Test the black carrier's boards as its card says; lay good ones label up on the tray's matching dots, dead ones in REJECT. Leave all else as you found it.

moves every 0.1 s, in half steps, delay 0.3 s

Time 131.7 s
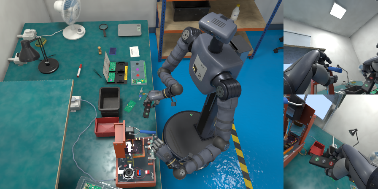C554 R511827468462592492408462503020t514523624i514569625m507545563r490543555l478541551e540831541 L517809405449517584534594501026t515482624i515424625m507456574r490459566l479461559e612830405

L490504519
hold
hold
hold
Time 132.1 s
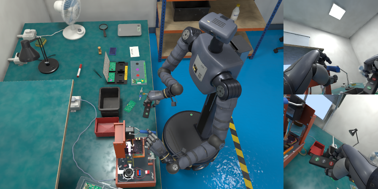C554 R511827468462592492408462503020t514523624i514569625m507545563r490543555l478541551e540831541 L512810412449516584533594502026t515482624i515424625m507456574r490459566l479461559e610831408

R498508500496504499500 L502488500499500494500
R494518501492508498500 L502476500500500488500
R490528500488512498500 L502462498501500484500
R486536499484514497500 L500450498502500480500
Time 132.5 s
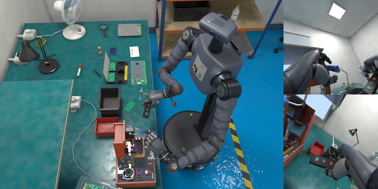C554 R511827467462592491408462504020t514523624i514569625m507545563r490543555l478541551e541831541 L512809412449517584535594502026t515482624i515424625m507456574r490459566l479461559e611831407

R484540497482516497500 L496436499501500476500
R486540497482516497500 L490428500501500472500t501495500
R486538499485516495500 L480428498502500470500t501493500e503448433
R486538499485516495500 L470430498502500468500t501492500
